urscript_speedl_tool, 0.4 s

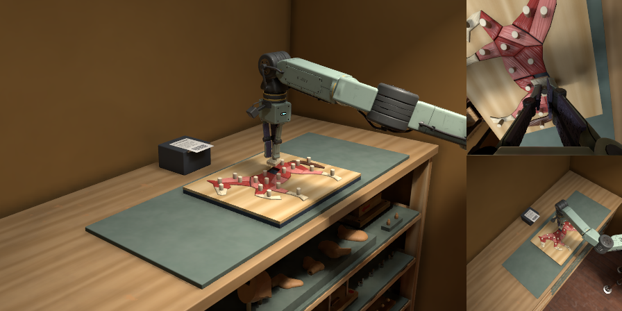R 113 527 1475, 1 100 0, -50 1 87, 9. Base. Camera 617, 0 34 94, 100 0 0

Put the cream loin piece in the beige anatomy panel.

speedl(in_tool([0.004, 0.000, 0.019, 0.00, 0.00, -0.06]), a=5)
rq_move(254)
set_base([0.000, 0.000, 0.000])
